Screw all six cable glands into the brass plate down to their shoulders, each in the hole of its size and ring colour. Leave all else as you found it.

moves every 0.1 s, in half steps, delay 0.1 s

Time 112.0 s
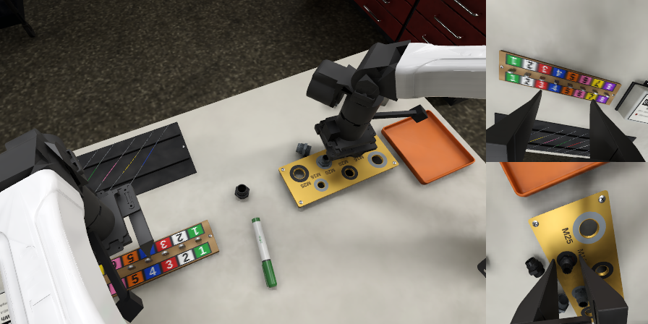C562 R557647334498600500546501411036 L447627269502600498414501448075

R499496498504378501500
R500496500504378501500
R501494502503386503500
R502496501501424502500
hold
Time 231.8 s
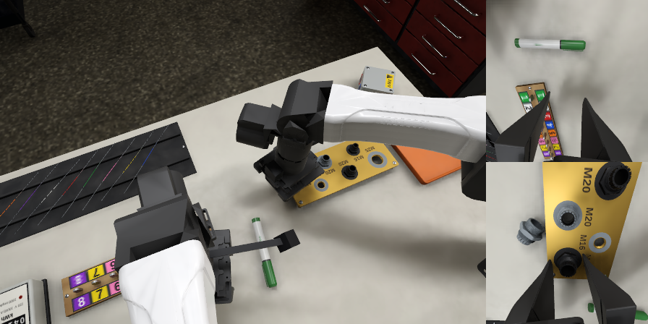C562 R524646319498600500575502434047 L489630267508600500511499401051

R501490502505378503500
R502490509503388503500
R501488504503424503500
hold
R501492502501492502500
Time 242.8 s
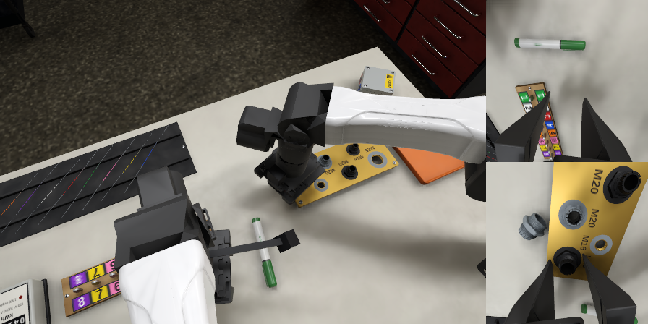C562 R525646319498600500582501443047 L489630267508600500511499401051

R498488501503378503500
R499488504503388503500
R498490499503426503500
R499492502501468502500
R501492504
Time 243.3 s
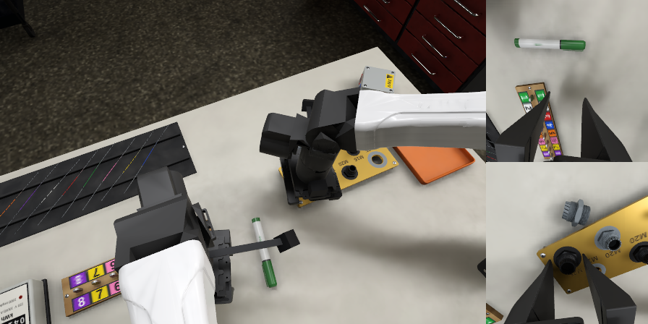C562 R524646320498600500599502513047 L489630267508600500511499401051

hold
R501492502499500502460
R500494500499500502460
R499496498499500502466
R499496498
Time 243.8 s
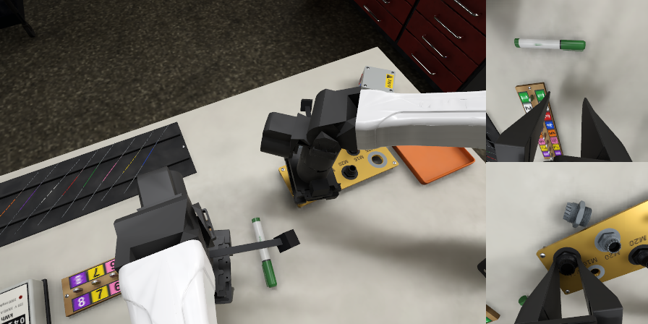C562 R524646320498600500599502514029 L489630267508600500511499401051

R498498499499508502500
R499504498498548499500
R497508495496592499500
R500508500496620499500
R503508503496624499500
R501510498496626499500
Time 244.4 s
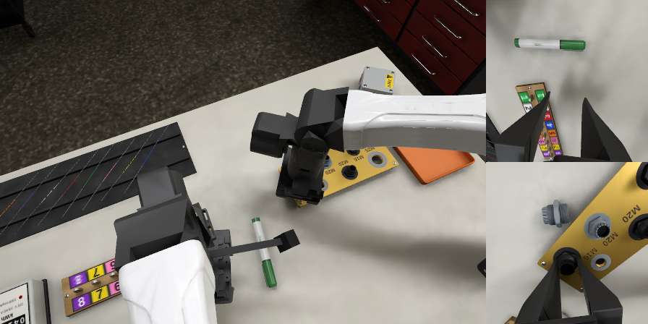C562 R525646320498600500590502455029 L489630267508600500511499401051

R499508498496626499500
R498500499497626505500
R496494501499624512500
R496492501497624512500
R494492500493626511500
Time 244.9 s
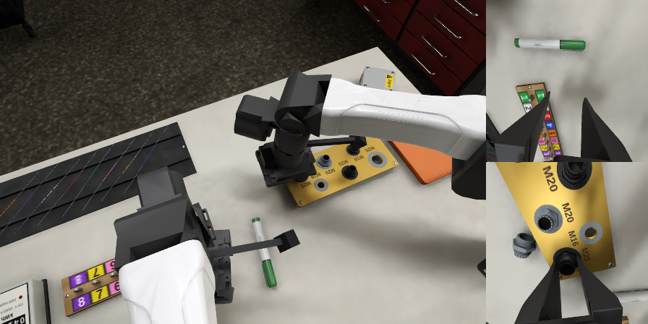C562 R525646320494600501505501400029 L489630267508600500511499401051

R496494499493622504500
R501496498490626499500
R501496498488626497500
R500496500486626496500
R499494502488624499500
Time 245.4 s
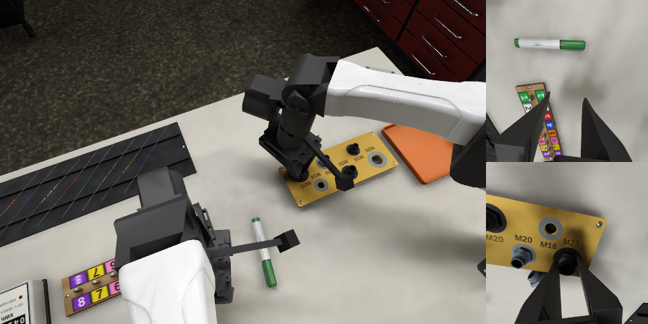C562 R525646320496600502417498445029 L489630267508600500511499401051

R497494503491626502500
R497494503493626502500
R497494503495626503500
R496494499495622505500
R495494497495612505500
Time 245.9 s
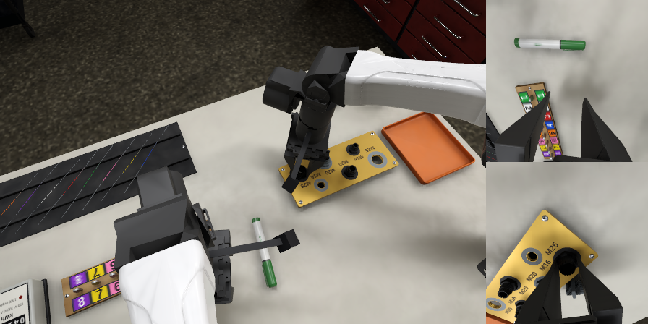C562 R524646320498600501411498546029 L489630267508600500511499401051

R498496499497574503500
R499496504498534499518
R499496502
R498496499
hold
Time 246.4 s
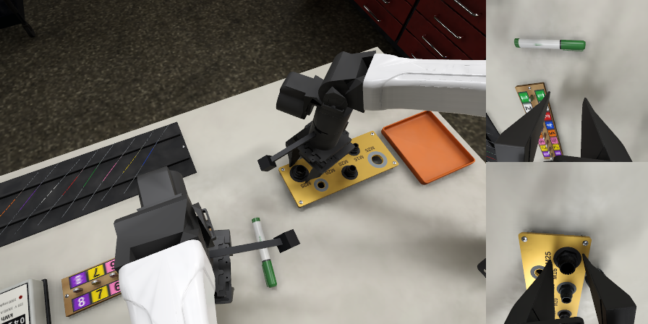C562 R525646320498600500438499579047 L489630267508600500511499401051

R498498501499494502500
R499500502499462502500
R499502504499426502500
R496504501502406501500
R497506495502398501500
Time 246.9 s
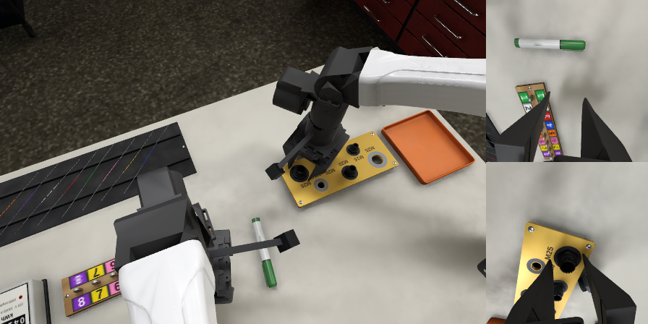C562 R524645319497600500412497547047 L489630267508600500511499401051

R501508496501396498500
R503510497501404498500
R499510496501436498500
R500508494501470498500
R499506496
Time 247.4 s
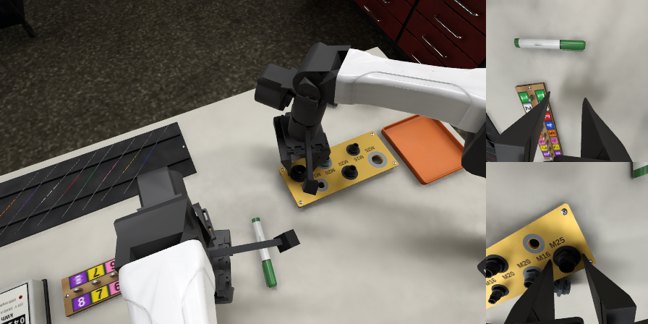C562 R524646319497600500401497486047 L489630267508600500511499401051

hold
R501506498499498498460
R499504502501500498460
R501500504500502500460
R499500502500500500471
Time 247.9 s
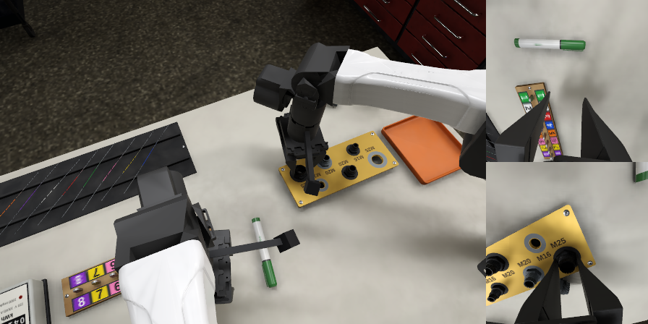C562 R525646319497600500401497486029 L489630267508600500511499401051

R498500499500504500500
R498498506499530502500
R498494506499556504500
R499496504497570503500
R499496504498574501500
R499496504498572501500
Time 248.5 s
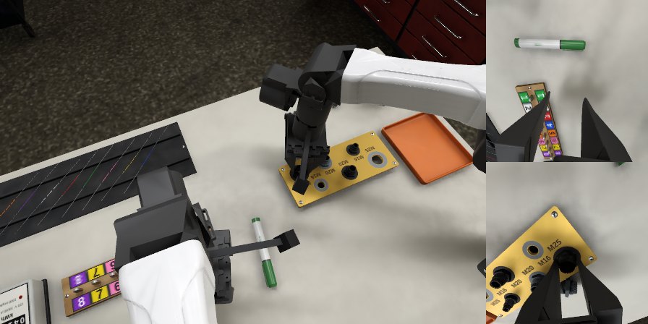C562 R525645320497600500402497520029 L489630267508600500511499401051

R499496504498566501500
R499496504498548501500
hold
R499496504496536499500
hold
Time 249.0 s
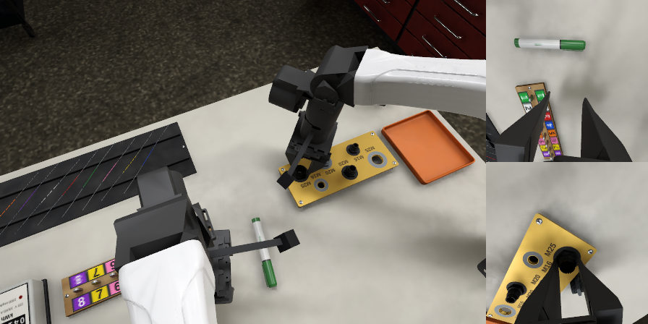C562 R525645320495600501408495540029 L489630267508600500511499401051

R499496504496532499518
R499498502497510497500
R500498500499486496500
R498500501499480498500
hold
R498508499499500498500
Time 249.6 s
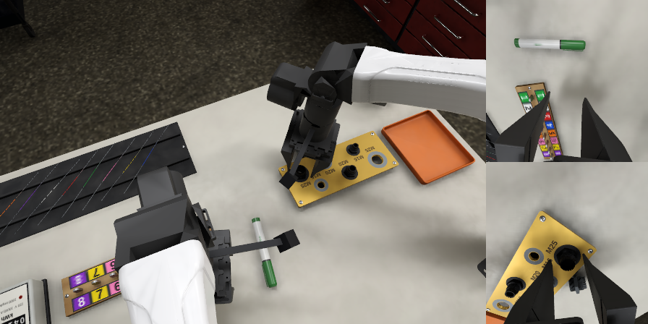C562 R524644320496600501406496533047 L489630267508600500511499401051

R501508498499500498500
R499508502
hold
hold
R502480507500496500500
R507456519501488502500
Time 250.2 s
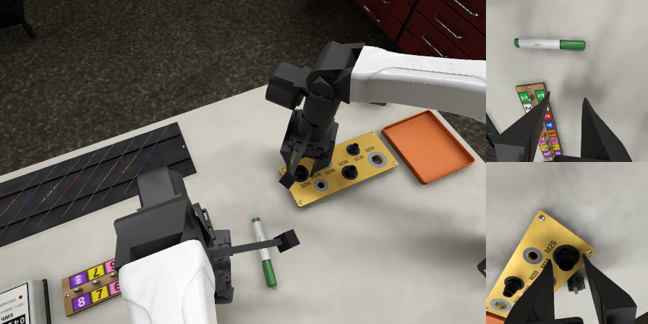C562 R525644320497600500405497533047 L489630267508600500511499401051

R520444549506466510500
R537450580510442517491
R550464600516428519500
R551472603520426518500
R550476600523424516500
